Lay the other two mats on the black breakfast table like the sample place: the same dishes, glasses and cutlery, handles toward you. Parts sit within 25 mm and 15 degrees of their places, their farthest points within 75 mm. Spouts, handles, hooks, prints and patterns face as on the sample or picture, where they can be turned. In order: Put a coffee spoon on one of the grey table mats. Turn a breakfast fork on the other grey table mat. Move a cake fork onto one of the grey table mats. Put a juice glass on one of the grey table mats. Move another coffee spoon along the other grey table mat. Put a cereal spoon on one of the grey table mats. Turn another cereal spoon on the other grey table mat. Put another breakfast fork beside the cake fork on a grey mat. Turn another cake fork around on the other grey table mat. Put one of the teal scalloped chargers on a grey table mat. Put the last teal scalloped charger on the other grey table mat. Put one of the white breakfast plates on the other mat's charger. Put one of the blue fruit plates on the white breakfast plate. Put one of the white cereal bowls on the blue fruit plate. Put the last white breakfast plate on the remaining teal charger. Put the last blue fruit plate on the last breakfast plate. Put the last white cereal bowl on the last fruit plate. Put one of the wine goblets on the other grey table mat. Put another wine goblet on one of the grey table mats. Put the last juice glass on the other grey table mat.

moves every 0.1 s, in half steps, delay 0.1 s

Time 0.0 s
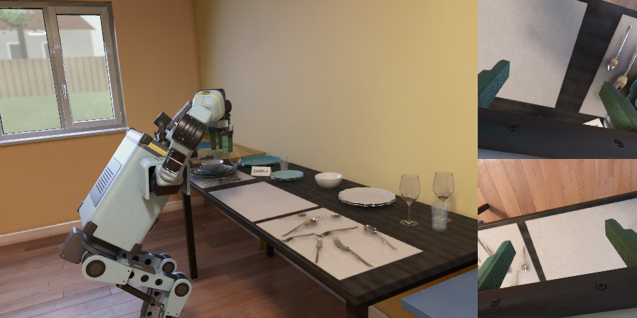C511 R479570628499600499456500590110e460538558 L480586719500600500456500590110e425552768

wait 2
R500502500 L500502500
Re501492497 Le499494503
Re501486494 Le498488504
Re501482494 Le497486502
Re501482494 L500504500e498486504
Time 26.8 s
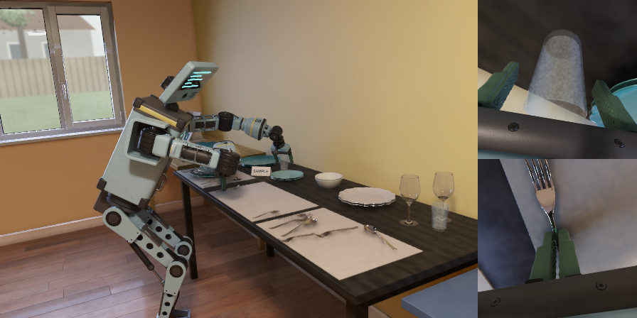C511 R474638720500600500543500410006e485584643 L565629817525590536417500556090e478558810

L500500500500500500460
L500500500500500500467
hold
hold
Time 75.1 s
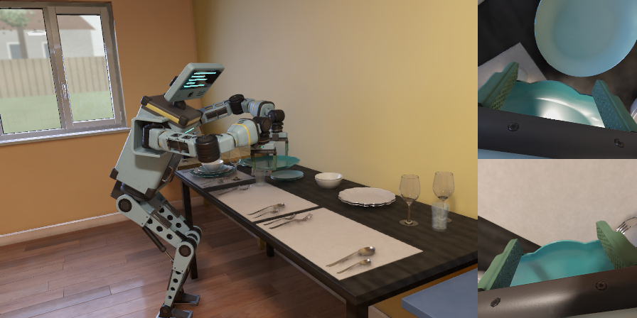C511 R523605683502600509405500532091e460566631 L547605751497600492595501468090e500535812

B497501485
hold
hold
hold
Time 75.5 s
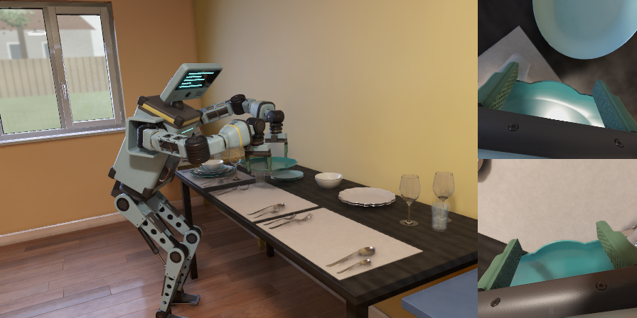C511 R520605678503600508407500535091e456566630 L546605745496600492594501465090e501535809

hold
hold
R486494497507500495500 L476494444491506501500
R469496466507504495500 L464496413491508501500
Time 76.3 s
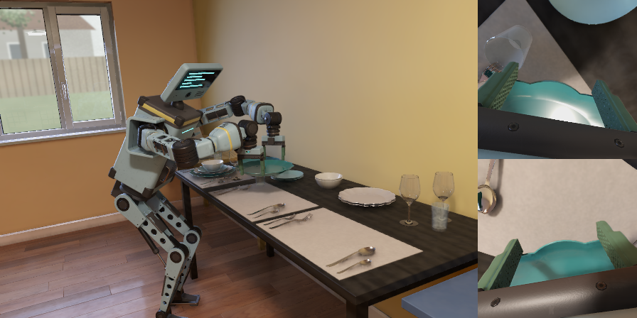C511 R509606661504600509409500541091e442567617 L540606727496600492591500459090e501536795

R469556463 L460558411
R490556492 L472558446
R500534514 L481534469
R505508521 L483508475
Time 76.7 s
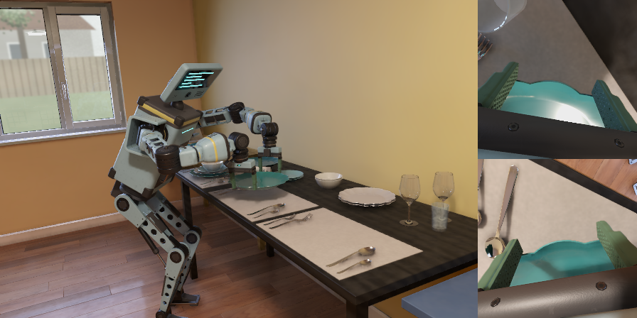C511 R501619648504600508411500545091e428572610 L534620712496600493589501455090e499546781

R506494523507496495500
L484494477
hold
R509498523 L485498479
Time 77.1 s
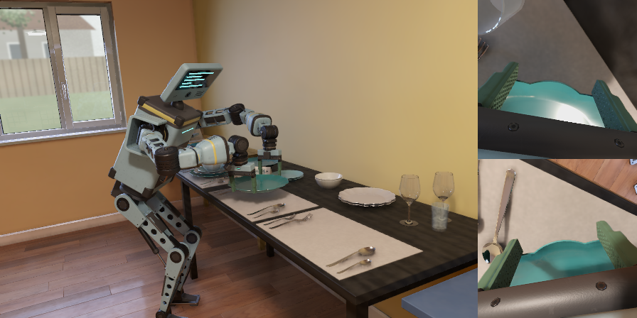C511 R500620648504600508411500546091e428572610 L534620711496600492589500455090e499546781

R511516526 L481516484
R513536530508494497500 L480536489
R512544528508494497500 L481546486492500503500
R510540525 L482544481
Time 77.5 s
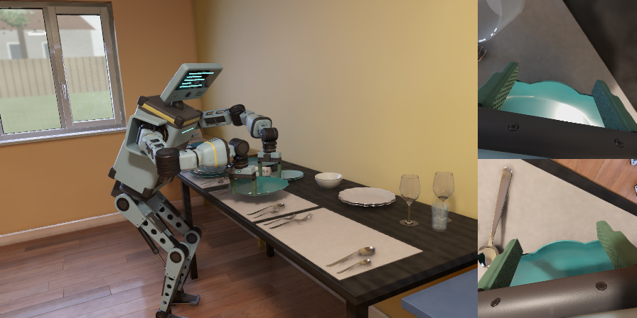C511 R501625649504600508410500544091e429574611 L534625713496600492590500456090e500548782

R509532523 L482534478492502503500
R508522521 L484522477
R509514523 L484514477
R508508521 L485508479
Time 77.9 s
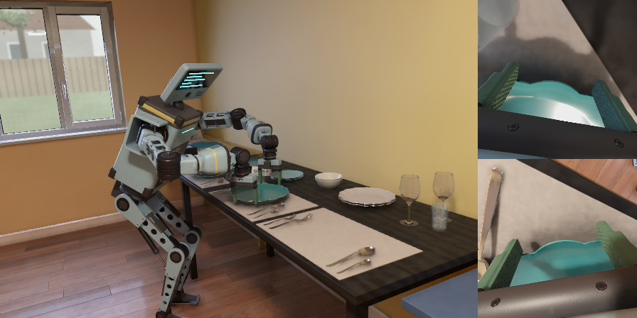C511 R501633649504600508410500544091e428577612 L533634713496600492590500456091e500553781

R504498512505498497500e499494498 L489502488
R498492501503498498500 L493494497494500502500
R494488492502498499500 L500490507498500501500
R493486486500500500500 L506488515500500500500
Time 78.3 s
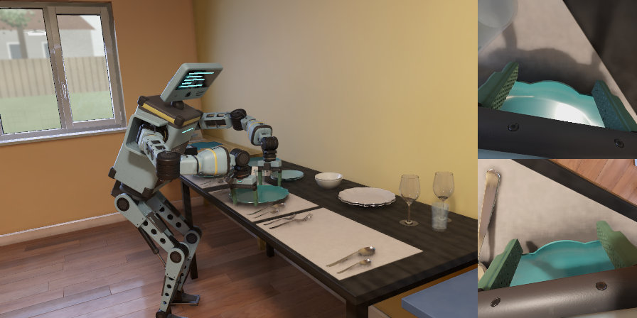C511 R501634649505600509410500543091e428576611 L533635713495599491590500457090e500554782

R494492487 L505492514
hold
hold
hold
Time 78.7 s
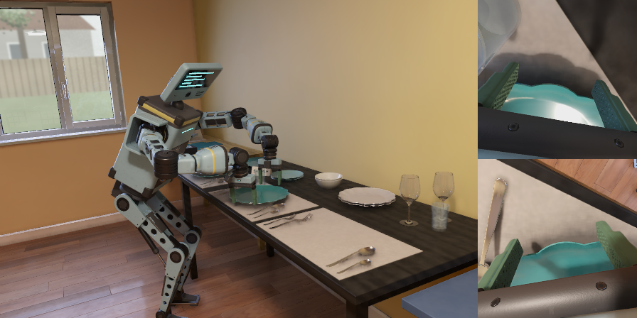C511 R500633647505600509410500543090e426575610 L534633715496599491590500457090e501552784

R500480500 L500478500
R503460505501500502500 L501452502
R515448526503498501500 L502422503
R528448551502496499500 L502402510
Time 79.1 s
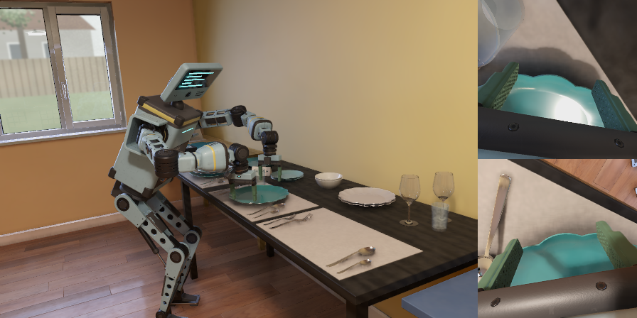C511 R501627648504599509410500543090e427574610 L534626716495599491590500457090e501549785

R544460574502494499500 L516396537500498500500
R555476593503494501500 L526408565498496501500e498438564
R559482603504494499500 L536440594497494502500
R559484603503494498500e578496560 L543474611497492502500
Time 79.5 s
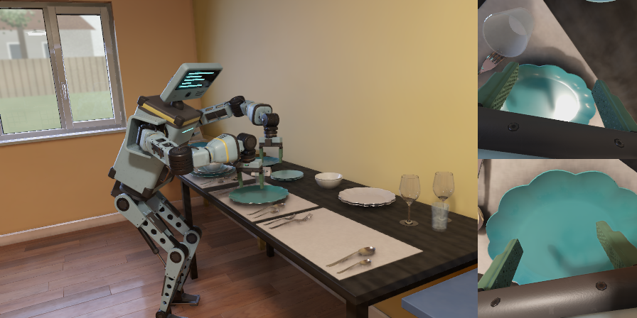C511 R511619665504599511408499539090e440574617 L538605726496599490591499459090e500536794

R560484600503494498500 L545498617497492502500
R560484600503492498500 L546510619497494502500
R560486600503492498500 L546516619497492502500
R560484600503494498500 L548516618496492501500
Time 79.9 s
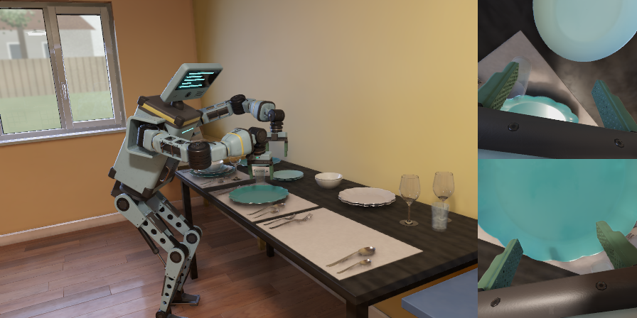C511 R523616688505599514406499534090e457573632 L548605752495599487593500464090e501535815

R558484601503494498500 L548516618497492499500
R558484601503494498500 L546516619498492501500
R557486597503494498500 L545516617497492502500
R556486590503494498500 L543514611497494502500
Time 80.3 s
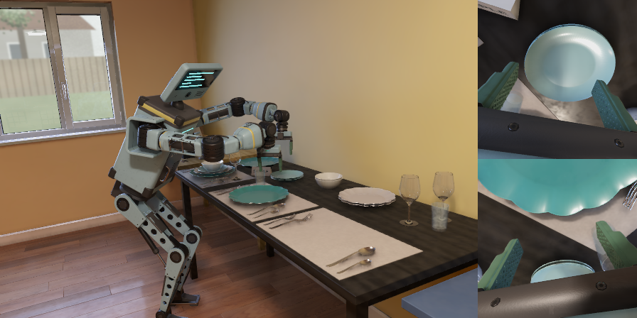C511 R538612713505598517404499529090e472569659 L559609782495598483596500471090e499541833

R544488574503494498500 L536512590497494499500
R532492553 L526508565
R517496527 L514504534500498500500
R506498508
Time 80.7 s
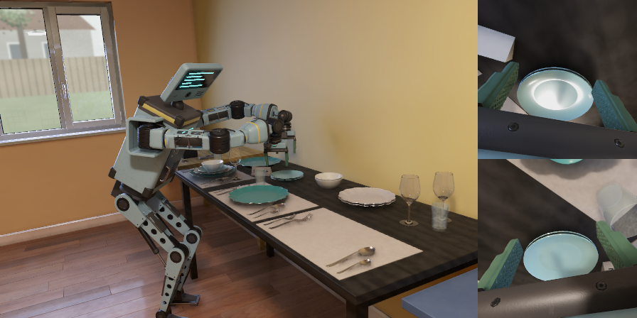C511 R544610725504598518404499526090e476565673 L565611797495598482596500473090e498544838

hold
hold
B500500501
B502499506
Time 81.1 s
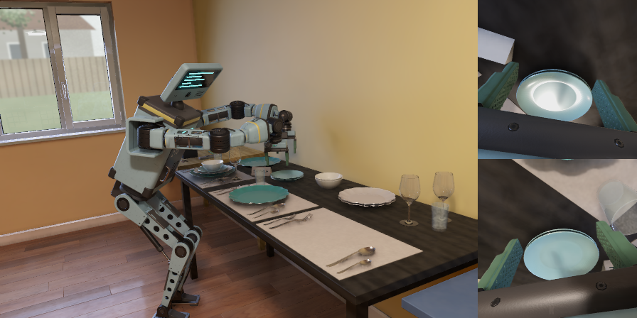C511 R545610725505598519404500527090e476565675 L565611797495598482596500474090e498545838

B504496515
B507493525
B510491536
B513488545
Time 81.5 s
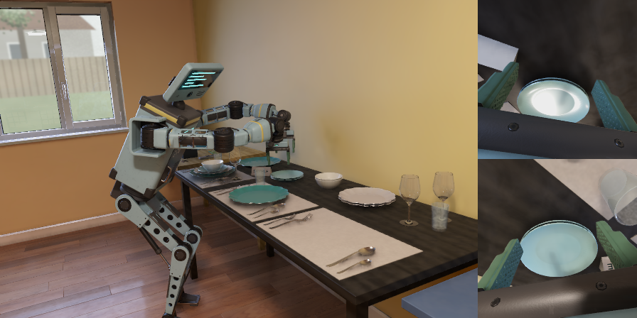C511 R548610732504598519402500521090e481565677 L564611804496598481598500479090e495545840

B516486554
B518485561
B520484567
L501500502 B521482572
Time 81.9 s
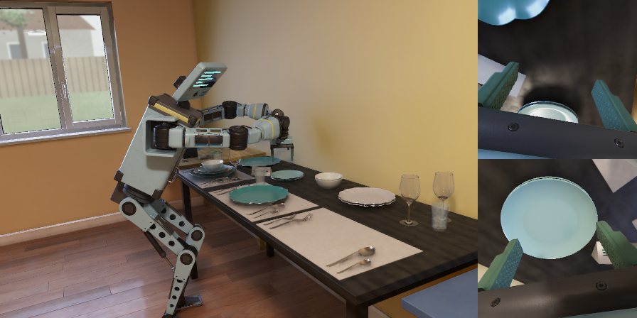C511 R555610755500598519400500501090e502565689 L557611829500598481600500499090e481545852

B522481575
B523481577
B523481578
B523481577
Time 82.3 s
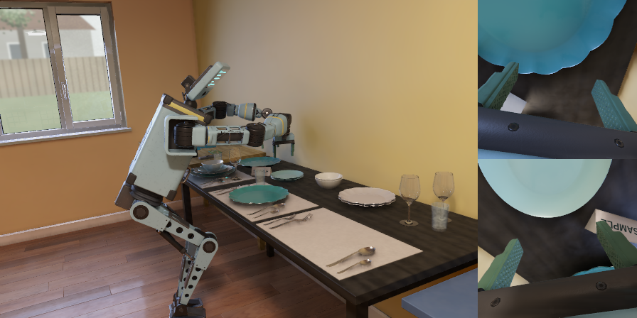C511 R558610784495598519403500478090e522565707 L542611856504598482597500522090e464545861

B522482575
B521483570
B519484565
B517486559
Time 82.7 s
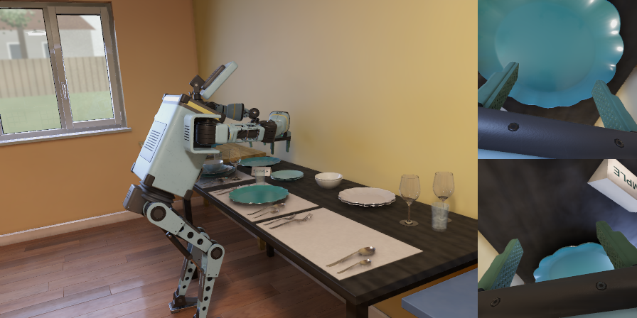C511 R555610808492598517409500459090e533565723 L526611876508598483591500541090e450545864

B514488551
B512489542
B509491532
B506494522
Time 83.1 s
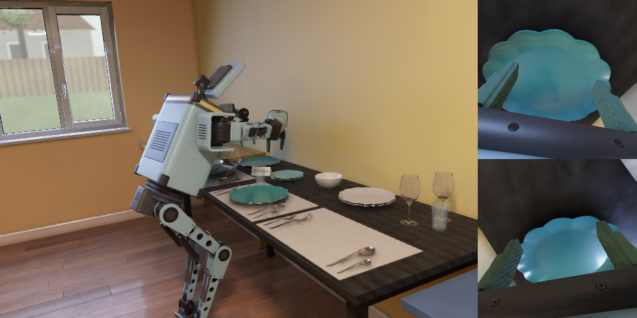C511 R550610825490598516416500446090e541565739 L510611888510598484584500554090e436545866

B503497512
hold
hold
hold
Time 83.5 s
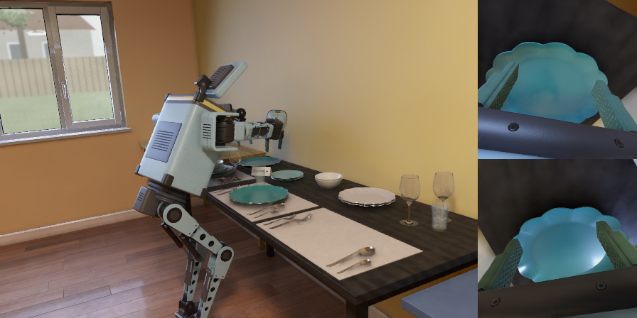C511 R548610829489598516418500443090e543565744 L507611891511598484582500557090e432545865

hold
hold
R498524501495500496500 L497524507505500504500
R497552502490500492500 L497550514510500508500
R498574504490500492500 L497574514510502508500
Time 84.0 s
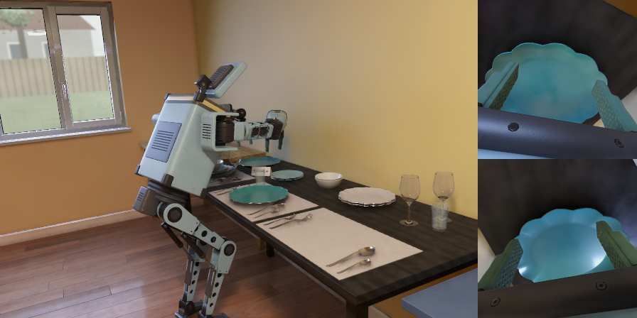C511 R548612829490598514417500444090e542566745 L507612891510599486582500557090e433545865

R499582503491500494500 L498582511508502504500
R500574500 L499574506504500502500
R500558500 L499558503
R502542499 L500542500
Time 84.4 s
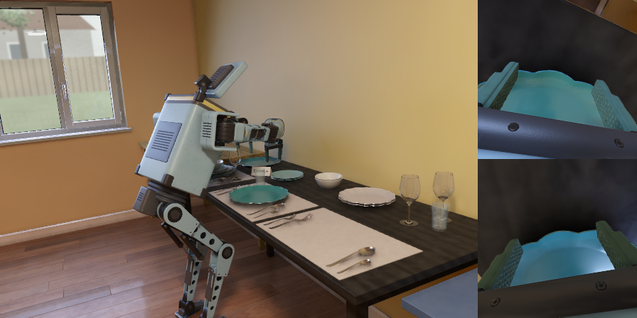C511 R548628829494599508418500443090e537572749 L506629893506599491583500556090e437553865

R498530501 L503528498
R492514510 L508514490500502500500
R486504519501498502500 L512504482499502498500
R486500522504498502500 L512500479498502497500
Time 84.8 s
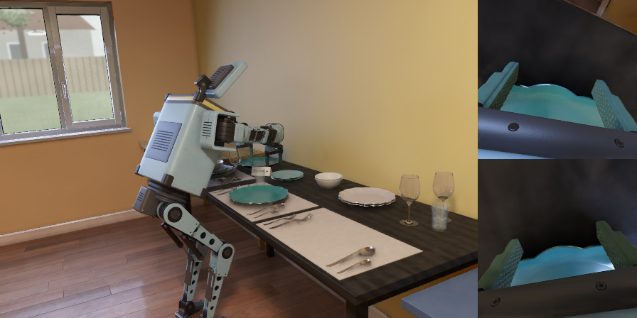C511 R547635831494599508418500443090e533574751 L507636892506599491583500555090e439557864

R485500520504496502500 L514500478496504498500
R484498519
L516498477
hold
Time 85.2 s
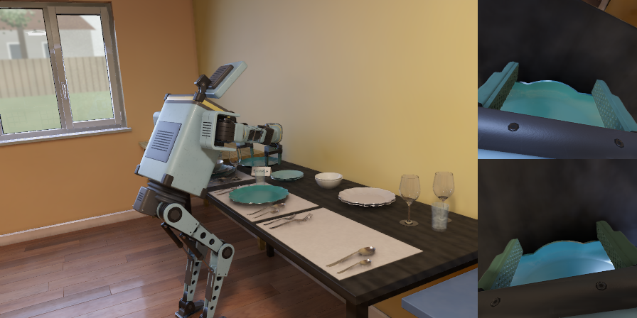C511 R547635832494600508418500443091e531574753 L507636891506599492583500556090e438557864

hold
R482480520 L516482477495504496500
R482460520507498503500 L517460476
R481432511 L520434469
